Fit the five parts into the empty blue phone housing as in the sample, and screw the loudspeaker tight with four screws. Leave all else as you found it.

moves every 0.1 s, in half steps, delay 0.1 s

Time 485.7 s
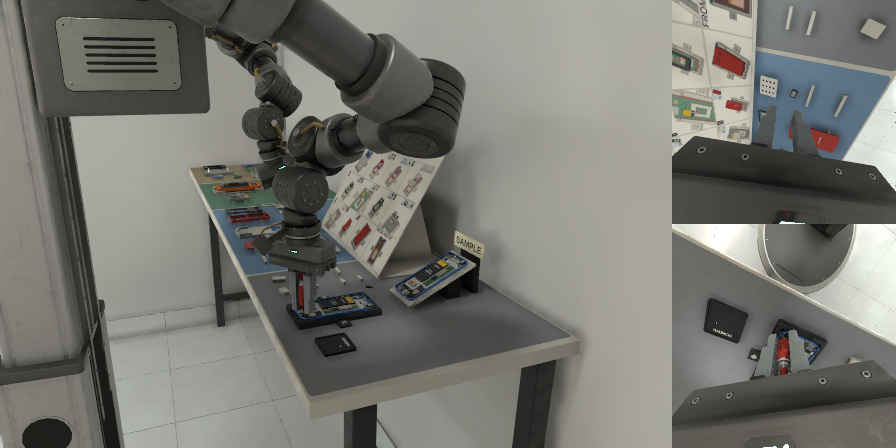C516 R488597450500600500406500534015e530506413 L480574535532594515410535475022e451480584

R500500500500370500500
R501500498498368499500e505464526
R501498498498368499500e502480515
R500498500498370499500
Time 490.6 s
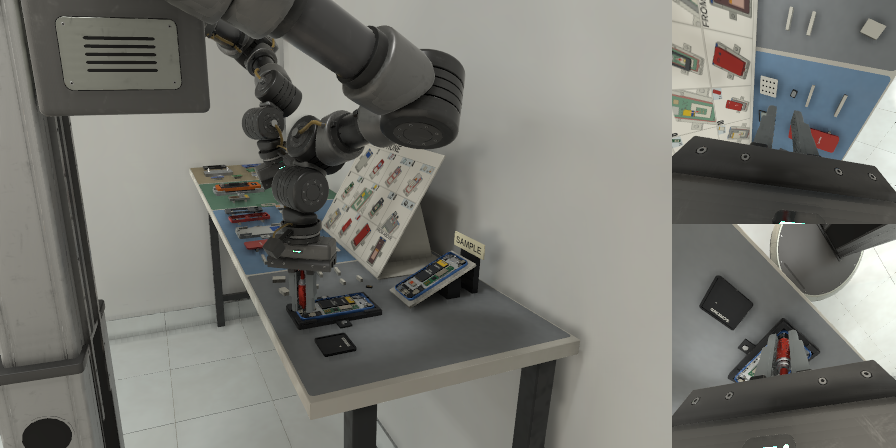C516 R488597450500600500400500501015e531502415 L480574535532594515410535475022e450480584

R500498500500368500500e503482511
R500498500500370500500
R501500498498370499500e498504499
R501500498498368499500e498506499
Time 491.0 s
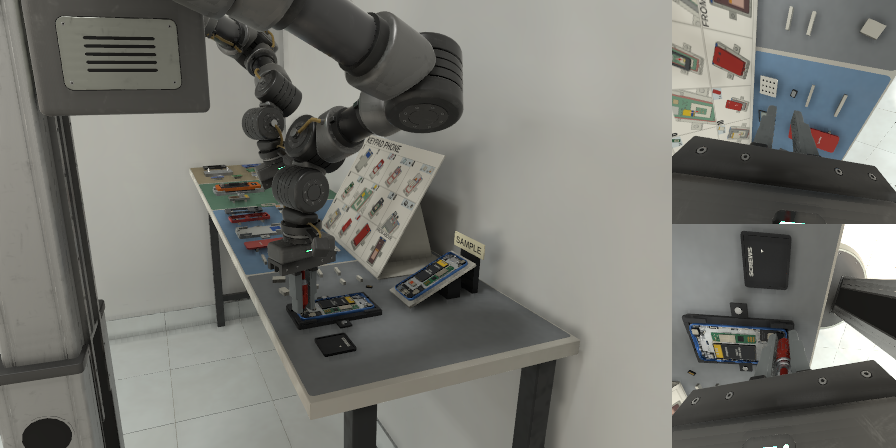C516 R488597450500600500436500423015e531499417 L480574535532594515410535475022e450480584

R500500500500368500500e499504497
R499500502500368500500e500498500
R500500500500370500500e499498502
R500500500500368500500e499506497
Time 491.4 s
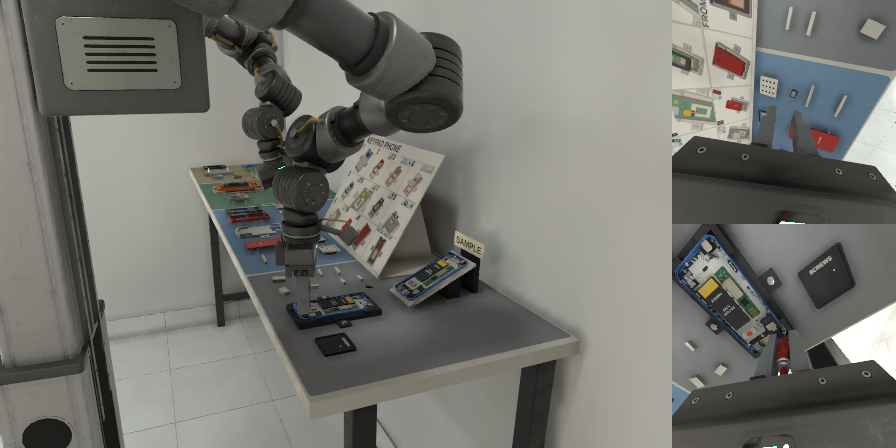C516 R488597450500600500520500402015e531500417 L480574535532594515410535475022e450480584

R500500500500370500500
R500500500500370500500e501500498
R500498500500368500500e499498502
R498500499500368500500e499508494
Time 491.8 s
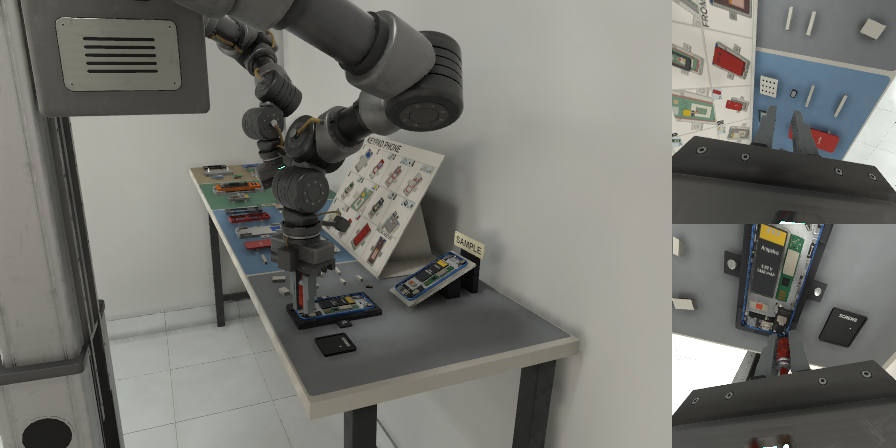C516 R488597450500600500589500454015e531500417 L480574535532594515410535475022e450480584

R498500499500376500500
R498500499500418500500
hold
R500502500
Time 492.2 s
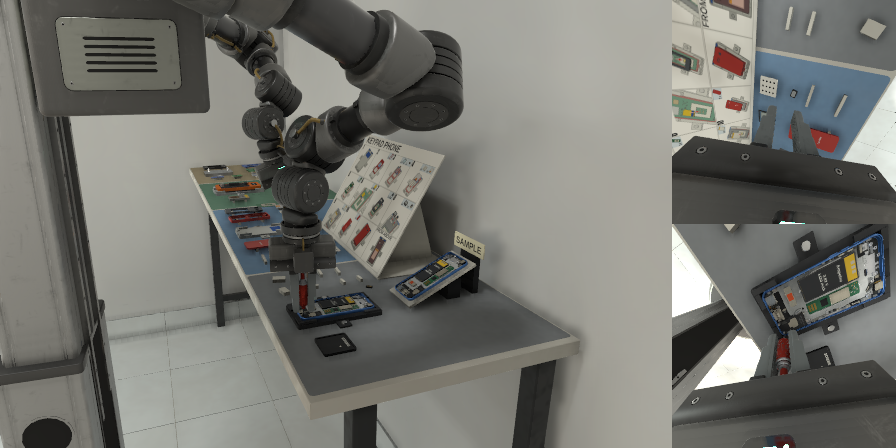C516 R488597450500600500598500521015e531499418 L480574535532594515410535475022e450480584

R500506500500510500500
R500506500500550500500
R500502500500594500500
R500502500500624500500
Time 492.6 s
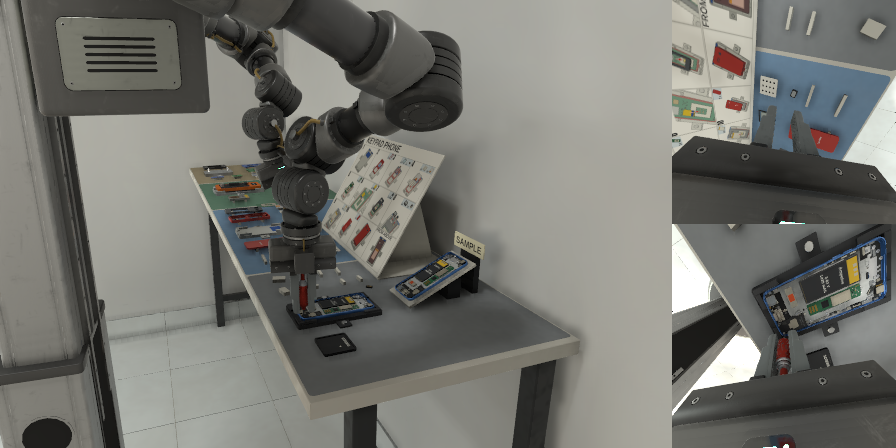C516 R488597450500600500600500502015e531501416 L480574535532594515410535475022e450480584

R501502498500632500500e496528479
R501502498500632500500
R501502498500634500500e498510492
R501502498500634500500e498506496
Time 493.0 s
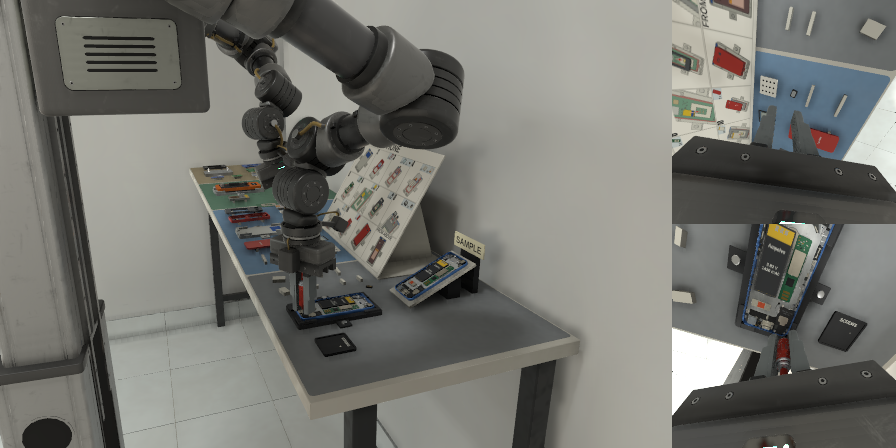C516 R488597450500600500566500425015e530506413 L480574535532594515410535475022e450480584

R501502498500634500500e501498503
R501502498500632500500e499506497
R500502500500632500500e499500502
R500502500500632500500e499498502
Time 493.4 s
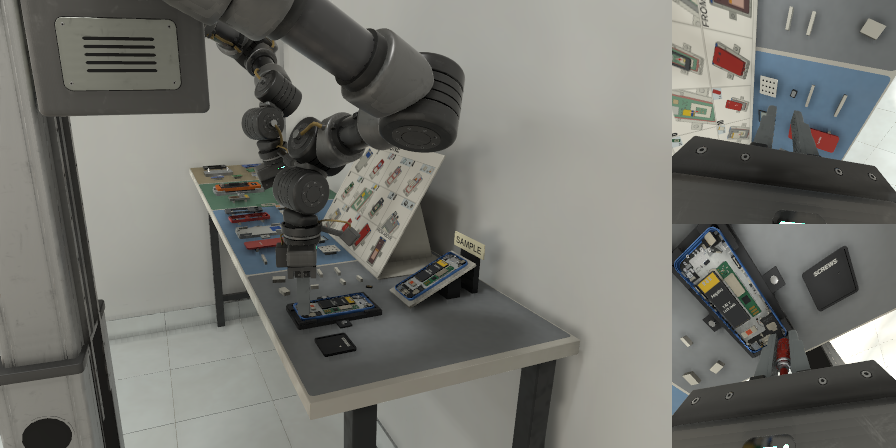C516 R488597450500600500482500402015e530506413 L480574535532594515410535474022e450480584

R500502500501634498500e499498502
R500502500501632498500e500502500
R498502499500632500500e501502498
R498502499502632501500e501502498
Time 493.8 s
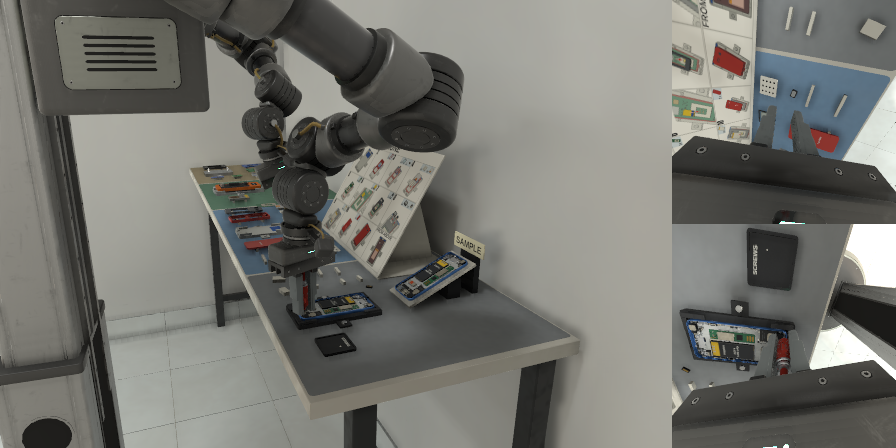C516 R488597450500600500412500452015e530506413 L480574535532594515410535474022e450480584

R500502500502632501500e500502496
R500502500502634501500
R500502500500626500500e493524484
R498502499500582500500
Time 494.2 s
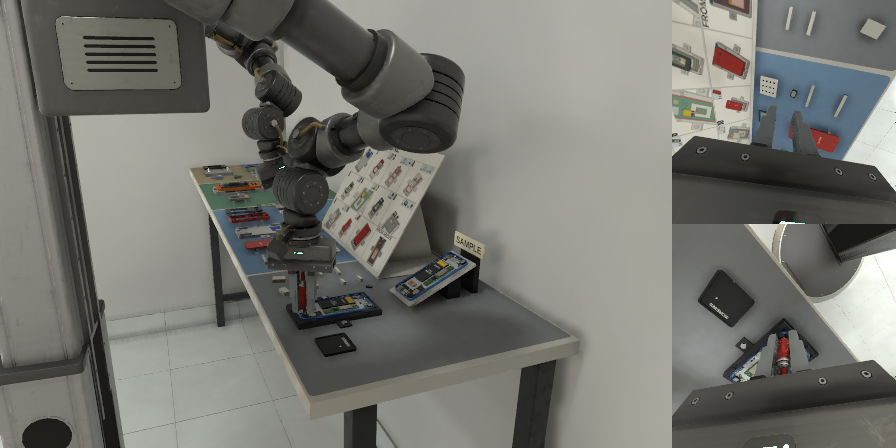C516 R488597450500600500408500539015e530508411 L480574535532594515410535475022e450480584

hold
hold
R500502500500500500500
hold
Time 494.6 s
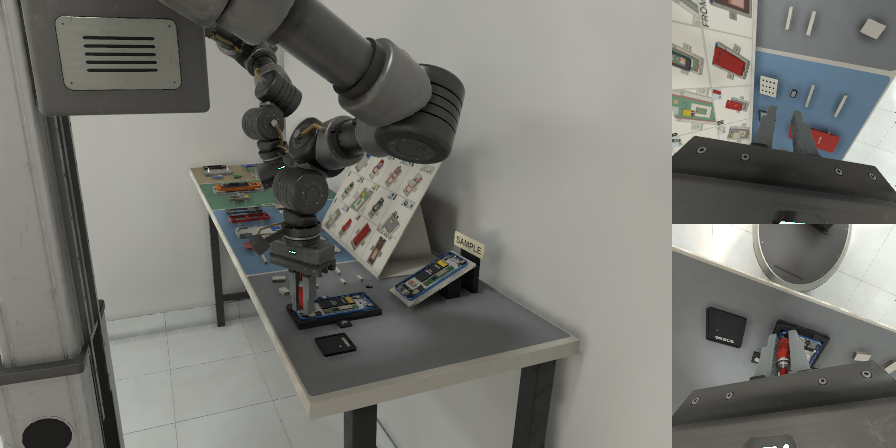C516 R488597450500600500421500561015e529509411 L480574535532594515410535475022e450480584

hold
R500498500e504492505
R500496500500492500500e508476514
R500496500500450500500e510462522
R500496500500404500500
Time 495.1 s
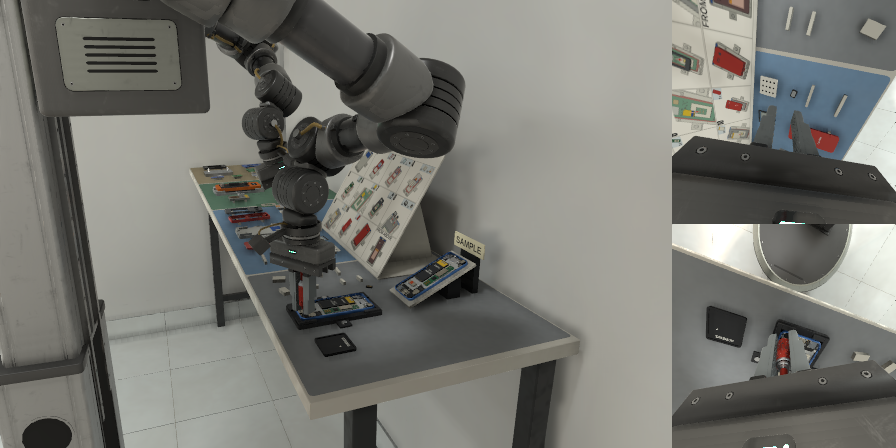C516 R488597450500600500414500552015e530505413 L480574535532594515410535475022e450480584

R501498498500374500500
R501498498500370500500
R500498500500370500500e502480515
R500500500498368499500e500498504
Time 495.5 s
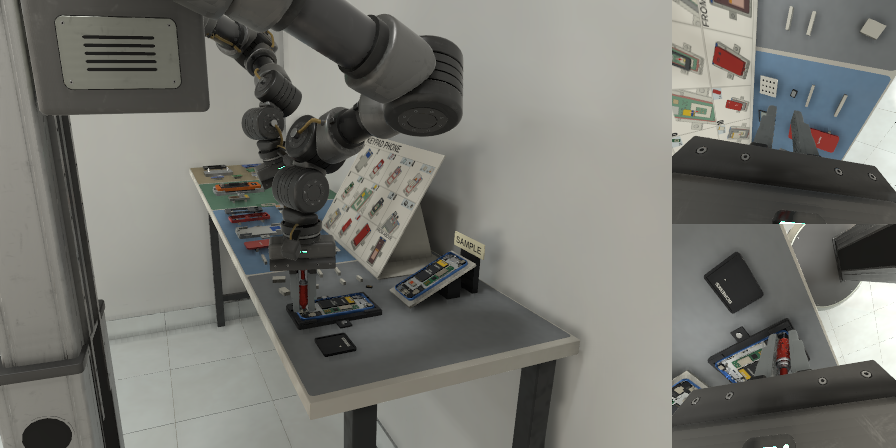C516 R488597450500600500405500468015e531500417 L480574535532594515410535474022e450480584

R500500500498370499500
R500500500498368499500e500502500
R500500500500368500500e500498500
R500500500500370500500e500508493
